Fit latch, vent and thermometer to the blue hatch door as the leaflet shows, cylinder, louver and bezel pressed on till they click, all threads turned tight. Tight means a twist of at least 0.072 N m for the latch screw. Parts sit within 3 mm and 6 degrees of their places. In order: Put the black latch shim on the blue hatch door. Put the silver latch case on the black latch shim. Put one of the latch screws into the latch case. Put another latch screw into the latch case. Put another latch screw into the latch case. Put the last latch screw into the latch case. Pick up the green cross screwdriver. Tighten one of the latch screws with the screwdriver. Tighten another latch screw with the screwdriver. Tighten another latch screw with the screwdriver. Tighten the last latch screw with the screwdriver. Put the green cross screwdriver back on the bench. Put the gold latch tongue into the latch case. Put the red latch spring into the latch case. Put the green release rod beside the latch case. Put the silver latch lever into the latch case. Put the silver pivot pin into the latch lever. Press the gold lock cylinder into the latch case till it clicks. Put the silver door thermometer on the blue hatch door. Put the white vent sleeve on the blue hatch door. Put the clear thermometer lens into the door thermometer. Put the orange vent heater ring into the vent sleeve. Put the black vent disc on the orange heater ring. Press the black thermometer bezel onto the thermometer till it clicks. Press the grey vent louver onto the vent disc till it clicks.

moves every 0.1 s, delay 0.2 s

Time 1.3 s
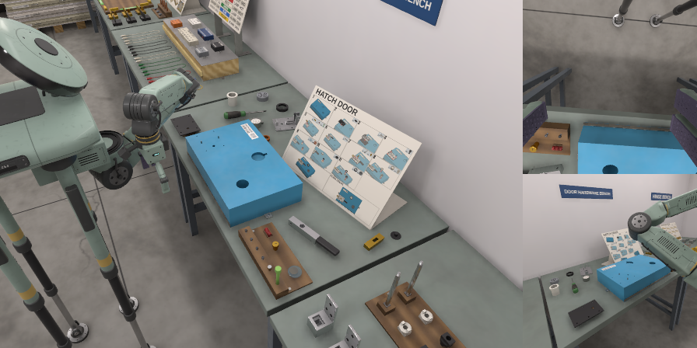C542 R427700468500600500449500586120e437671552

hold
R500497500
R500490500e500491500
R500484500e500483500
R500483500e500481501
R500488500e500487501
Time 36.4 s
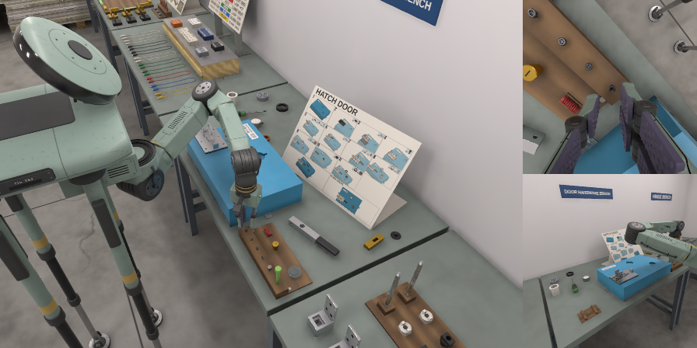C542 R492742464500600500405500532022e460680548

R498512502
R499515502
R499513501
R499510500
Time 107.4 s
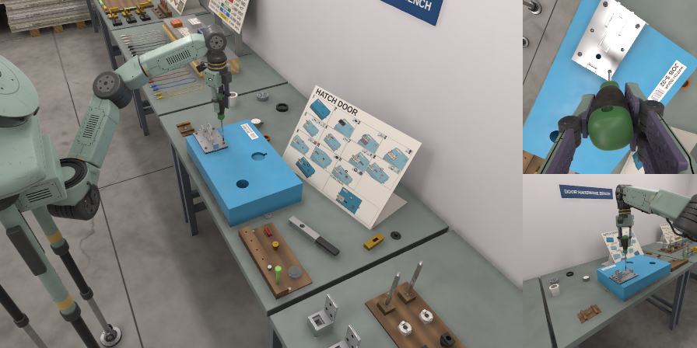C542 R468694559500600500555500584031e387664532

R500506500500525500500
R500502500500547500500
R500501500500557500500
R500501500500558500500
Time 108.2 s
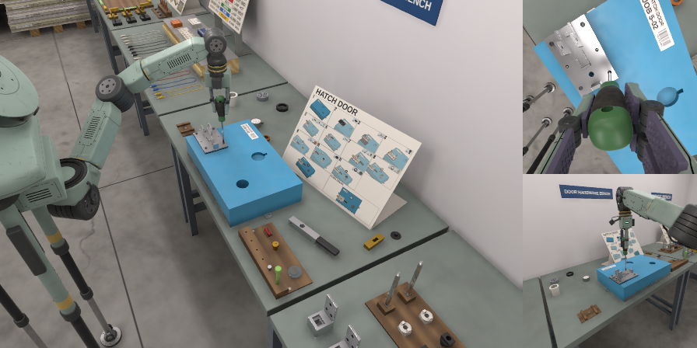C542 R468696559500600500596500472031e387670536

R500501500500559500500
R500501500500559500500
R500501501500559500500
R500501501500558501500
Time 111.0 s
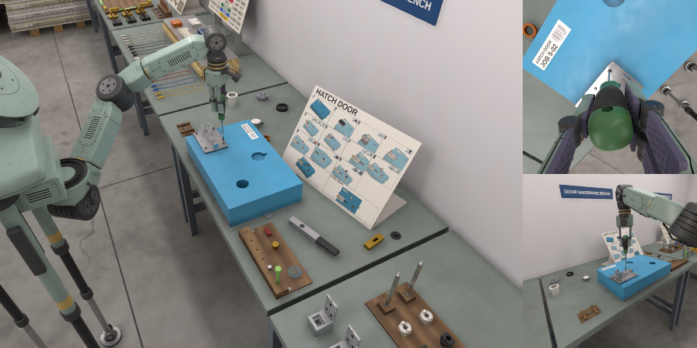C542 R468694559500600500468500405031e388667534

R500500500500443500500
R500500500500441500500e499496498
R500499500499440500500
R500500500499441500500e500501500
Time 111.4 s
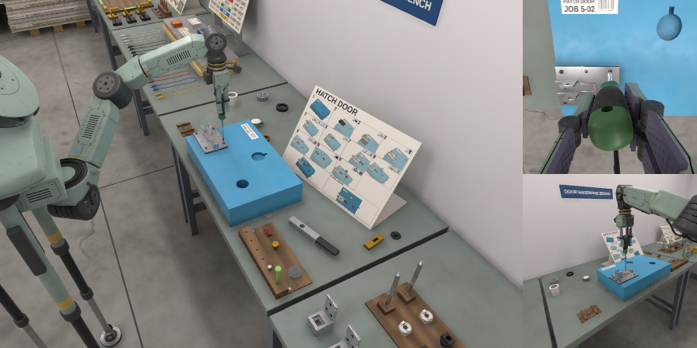C542 R468694559500600500563500422031e386664532

R500500500500442500500e500502501
R500500500500442500500
R500499500500441500500e500501500
R500499500500440500500
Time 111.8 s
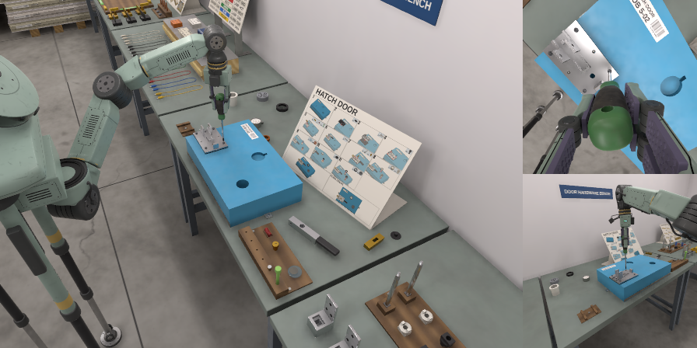C542 R468694559500600500600500500031e387663532

R500500500500440500500e500500500
R500499500500446500500e500502502
R500500500500466500500
R500500500500487500500
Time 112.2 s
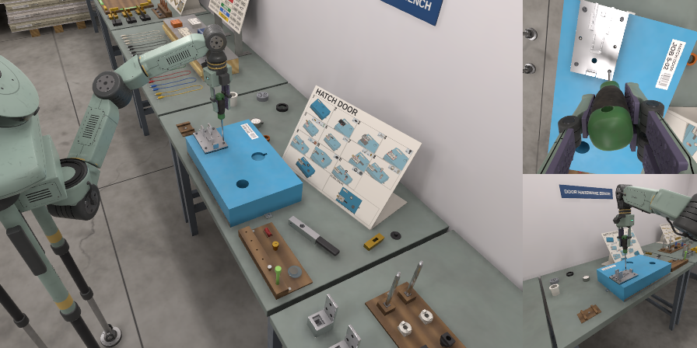C542 R468694559500600500564500577031e387664532

hold
hold
R500505500
R500510500499504500500
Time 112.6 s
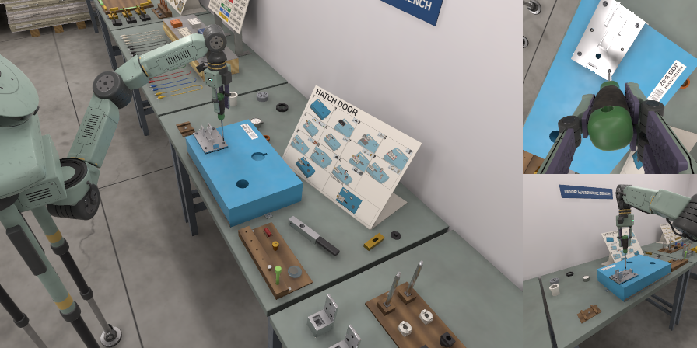C542 R468694559500600500555500584031e387664532

R500508500499525500500
R500503500500547500500
R500502500500557500500
R499502500500559500500
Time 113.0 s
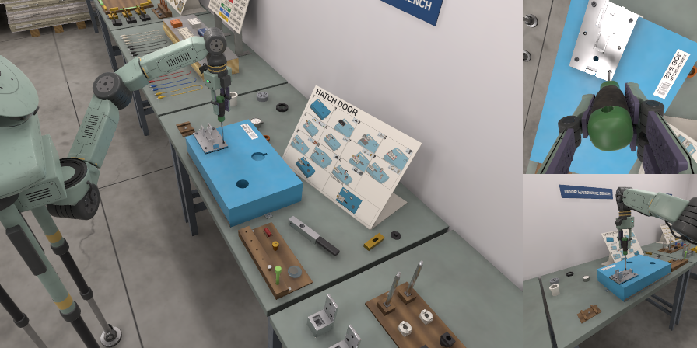C542 R468697559500600500581500559031e386666534

R499502500499559500500
R499502501499559500500
R500502500500560500500
R500502500500559500500
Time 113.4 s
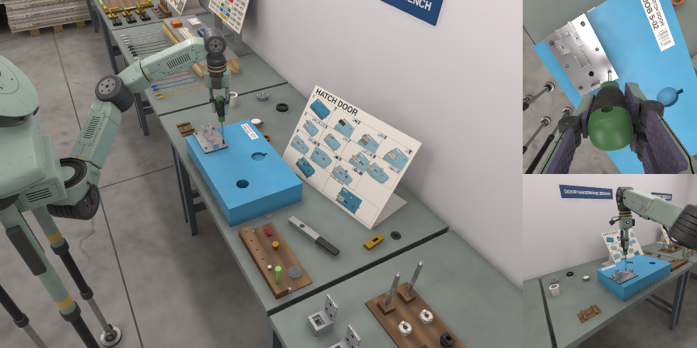C542 R467697559501600500599499484031e386669535

R500502501500558501500
R500502501500560501500
R500502501500559500500
R500502500500559500500
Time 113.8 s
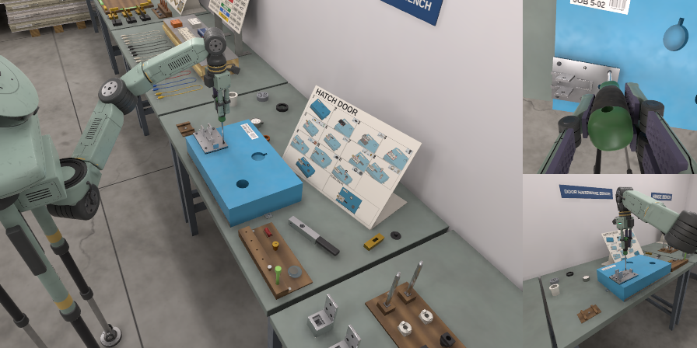C542 R467697559500600500539500408031e388673537

R500502500500559500500
R500502500500559500500
R500502501500560500500
R500502501500558500500
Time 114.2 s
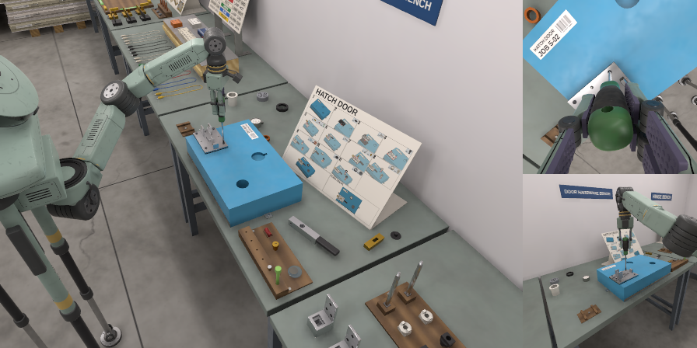C542 R467697559500600500462500407031e388675538

R500502500500559500500e501500500
R500502500500559500500
R500502500500559500500e500500500
R501502500500558501500
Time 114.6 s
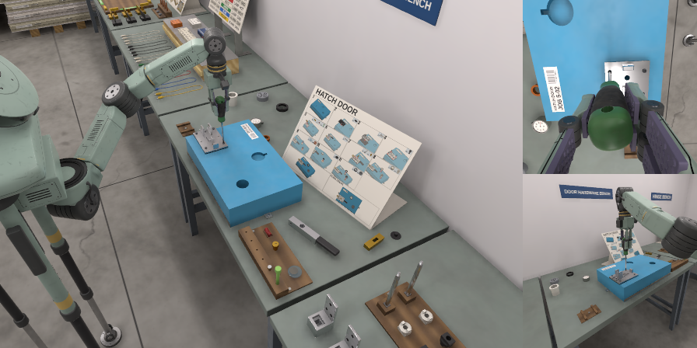C542 R467697559501600500401501483031e389676538

R500502500500560500500e500501501
R500501500500555500500
R500497500500534500500e500495498
R500493500500508500500
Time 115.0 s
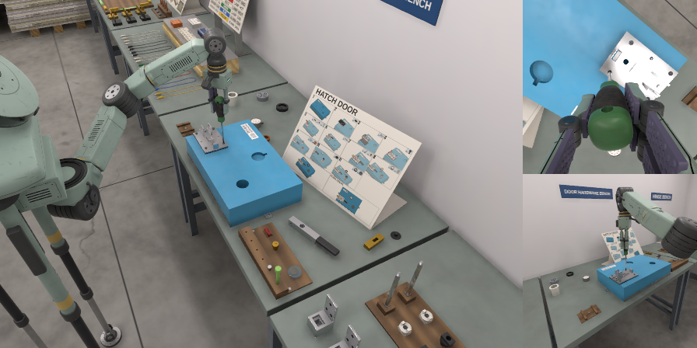C542 R467697559501600500417500556031e389676538

R500492500500477500500
R500496500500453500500
R500499500500442500500
R500500500499442500500
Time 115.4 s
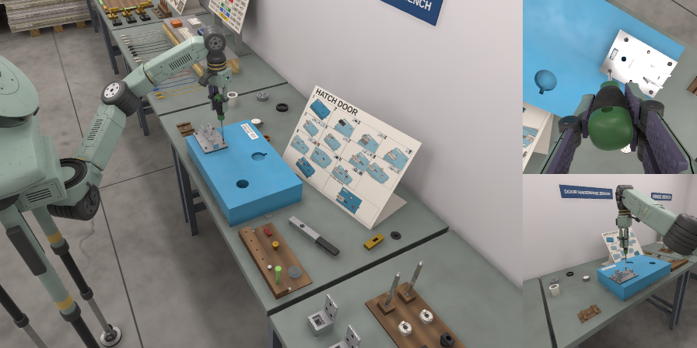C542 R468694559500600500409500541031e389673537

R500500500499442500500
R500500500500442500500e497490496
R500499500500441500500
R499499500500441500500
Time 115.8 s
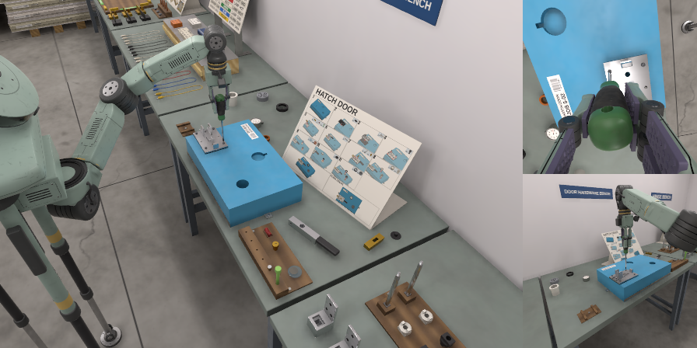C542 R468695559500600500411500455031e388670535

R500500500500441500500
R500500500500441500500
R500499500500441500500
R500500500500442500500
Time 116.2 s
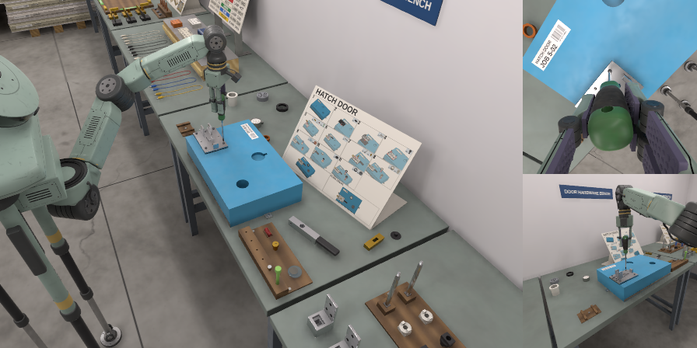C542 R468695559500600500480500402031e387667534

R500500500500442500500
R500500500500441500500e499497498
R500499500500441500500
R500499500500442500500e500500500
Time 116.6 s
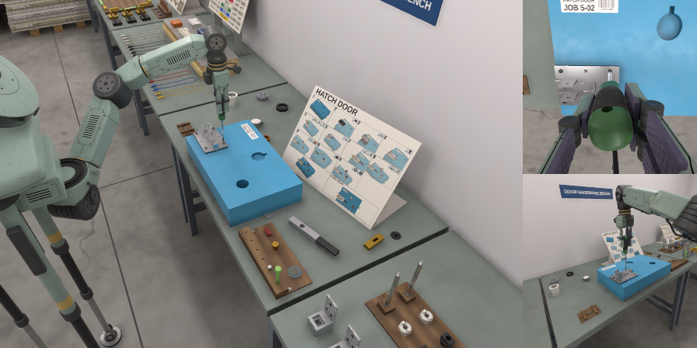C542 R467695559500600500564500423031e387664532

R500499500500442500500e500502502
R500500500500440500500
R500500500500441500500e500501500
R500500499500440500500
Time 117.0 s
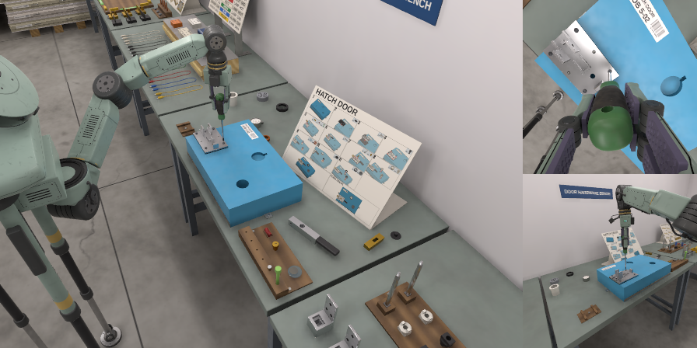C542 R468695559500600500600500500031e386663532

R500500500499442500500e501502501
R500499500500446500500
R500500500500465500500e500501501
R500499500500489500500
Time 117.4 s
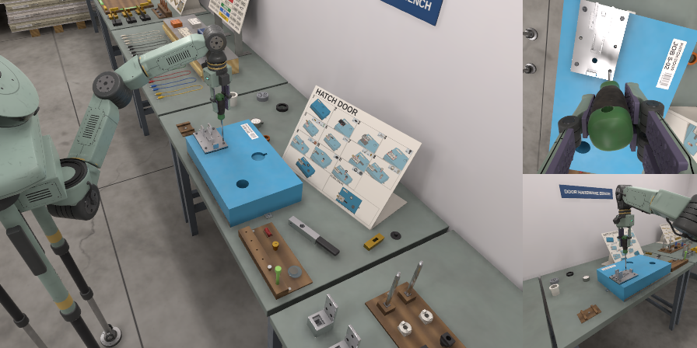C542 R468695559500600500563500578031e386663532

hold
hold
R500505499500500500500
R500509499500504500500
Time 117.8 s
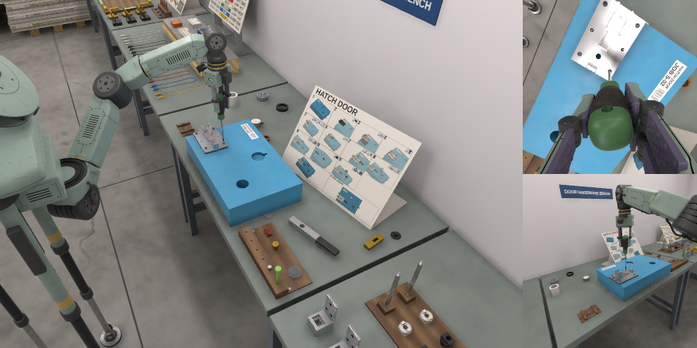C542 R468694559500600500555500583031e387664532

R500507500500525500500
R500503500500547501500
R500502500500556501500
R499502500499558500500
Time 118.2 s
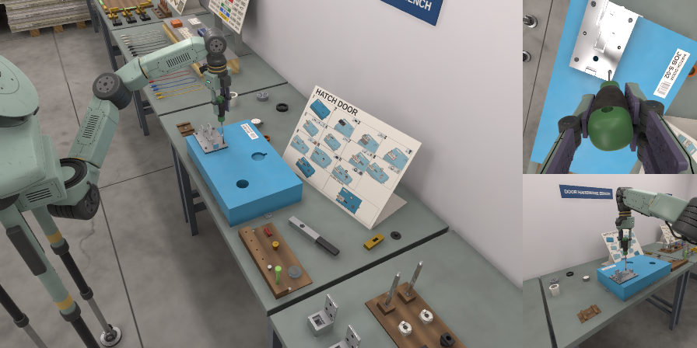C542 R468697559500600500582500558031e386666534

R498502500499559500500
R499502500500559500500
R499502500500559501500
R499502501500559501500
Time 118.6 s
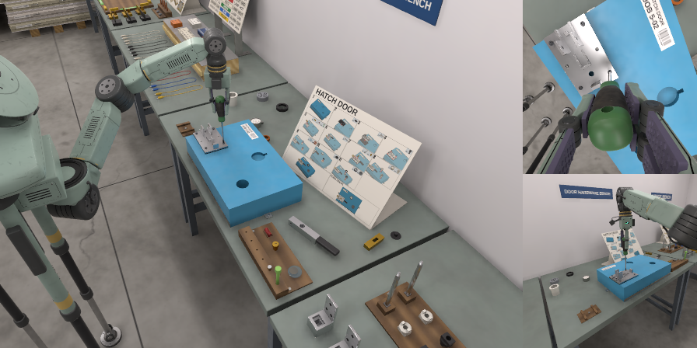C542 R467697559501600500599500484031e386669535

R499502501499560501500
R500502501499560501500
R500502501500559501500
R500502500500559501500
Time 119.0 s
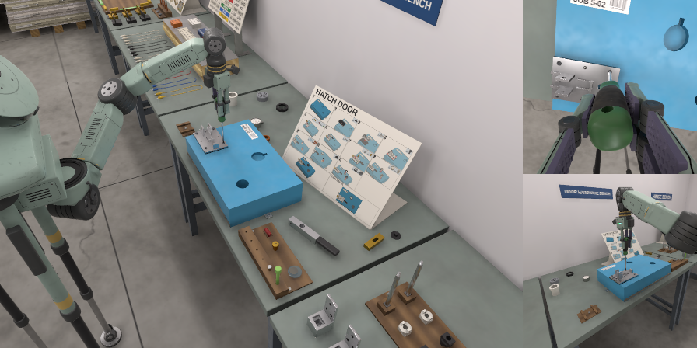C542 R467697559501600500549500413031e387672537

R500502501500559500500
R500502501500559500500
R500502500500560501500
R500502500500559501500
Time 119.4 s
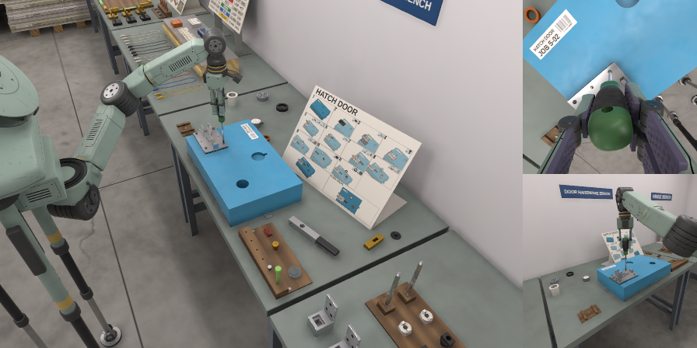C542 R467697559500600500453500412031e389676538

R500502500500559500500e500502501
R500502500500560500500
R500502500500560501500e500499499
R500502500500559501500
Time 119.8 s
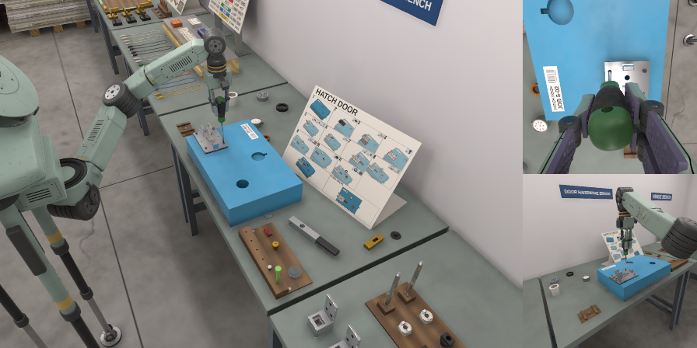C542 R467697559501600500402501482031e389677538

R500502500500559501500e500499500
R500501500499555501500
R500497500499534501500e501496497
R500493500500509501500
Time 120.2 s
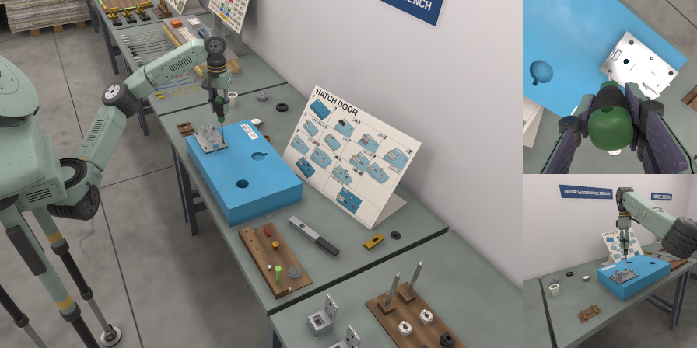C542 R468697559500600500423500563031e389676538

R499492500500477500500
R500496499500453500500
R500499500500443500500
R500500500500442500500
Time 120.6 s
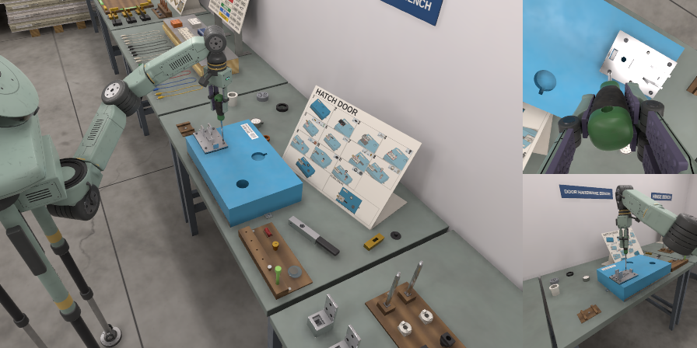C542 R467695559500600500409500542031e389673537

R500500500500440500500
R500500501500440500500
R500499500500440500500e496490495
R499500500500441500500
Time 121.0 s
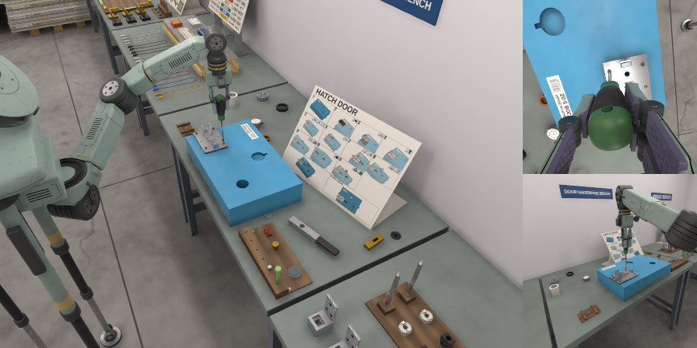C542 R468695559500600500410500456031e389671536

R500499500501441500500
R500500500500440500500
R500499500500441499500
R500500500500441500500
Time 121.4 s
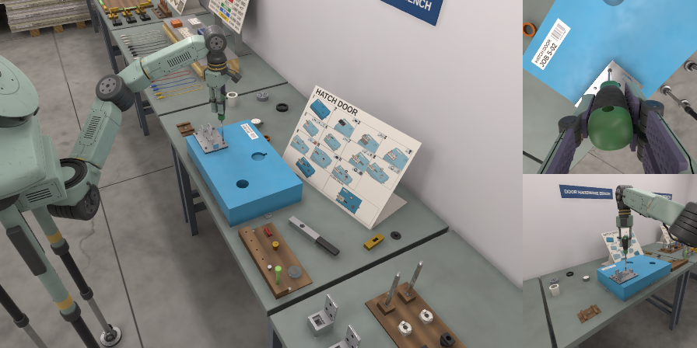C542 R467695559500600500468500405031e387667534

R500499500500441500500
R500500500500442500500e499497498
R500500500500441500500
R500500500500442500500e500501501
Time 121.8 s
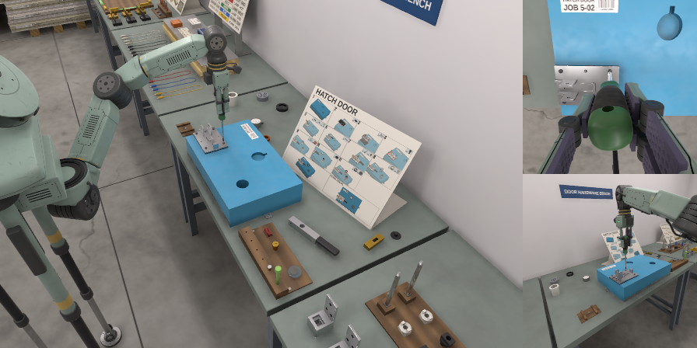C542 R467695559500600500564500423031e386664532

R500499500500441500500e500502502
R500500500500441500500
R500500500500441500500e500501500
R500499499500442500500
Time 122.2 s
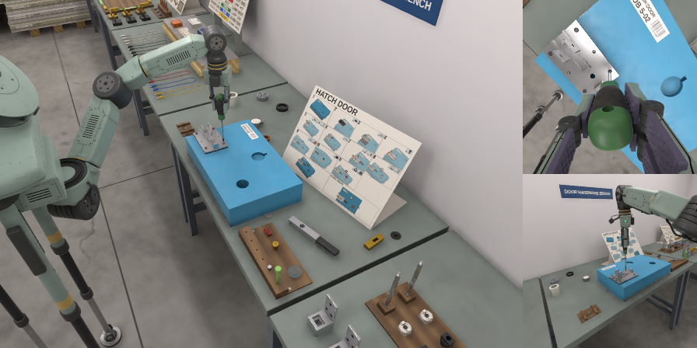C542 R467695559500600500600500501031e386663532

R500500500500442500500e500500500
R500499500500445500500e501502501
R500500500500466500500
R500500500500489500500
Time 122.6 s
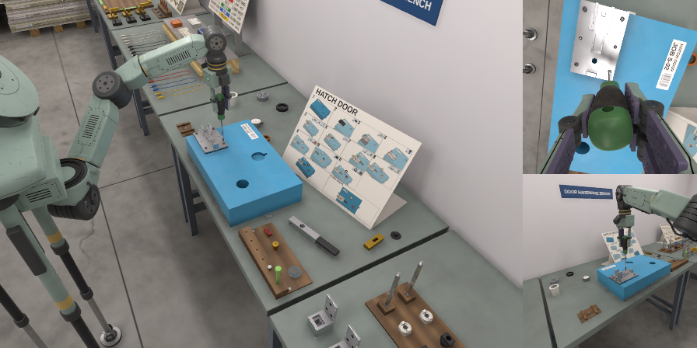C542 R467695559500600500563500578031e386664532

hold
hold
R500500500
R501502499
R501505499
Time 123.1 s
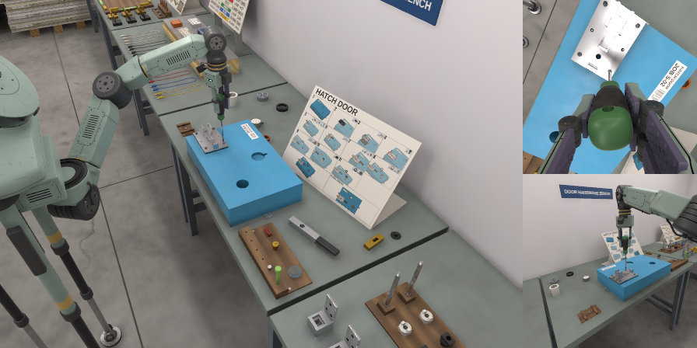C542 R467695559500600500555500584031e386664532

R500507500500504500500
R500505500500524500500
R500502500500546500500
R499501500500558500500
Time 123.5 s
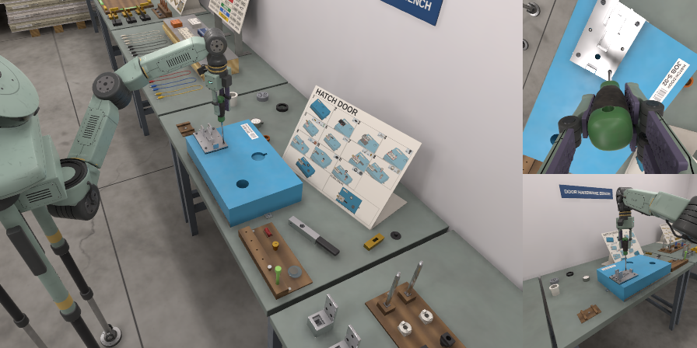C542 R468697559500600500567500574031e386665533

R499501500499559500500
R499501500499559500500
R499501500500559501500
R499501500500558501500
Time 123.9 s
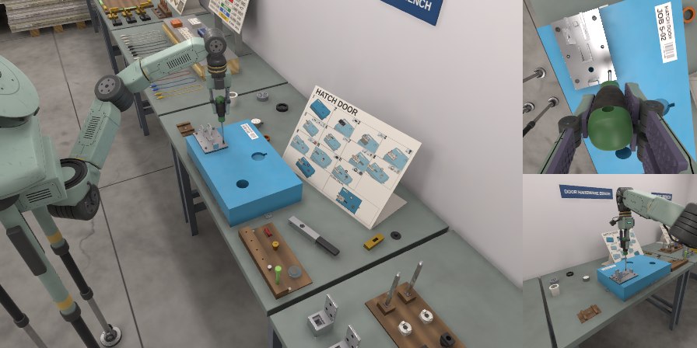C542 R467697559500600500600500506031e386668535

R499501501500559500500
R499501501500559500500
R500501501500558501500
R500501501500559501500
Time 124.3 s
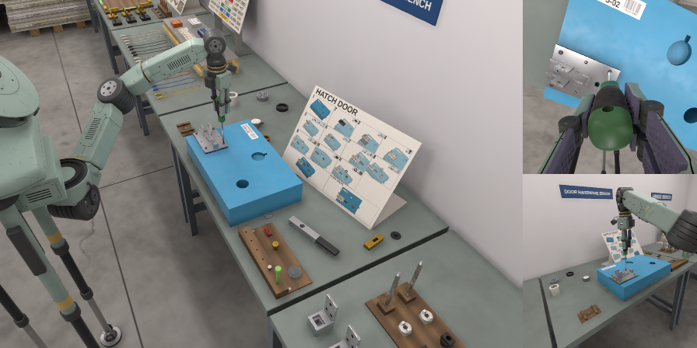C542 R467697559501600500558500419031e387672537

R500501501500559501500
R500501501500558500500
R500501500500559500500
R501501500500559500500
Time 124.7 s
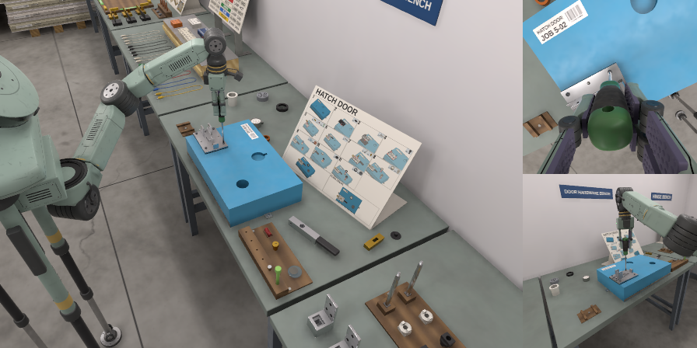C542 R467697559500600500473500404031e389675538

R501501500500560500500e501500500
R500501500500559500500
R500501500500560500500
R500501500500559500500e501501501
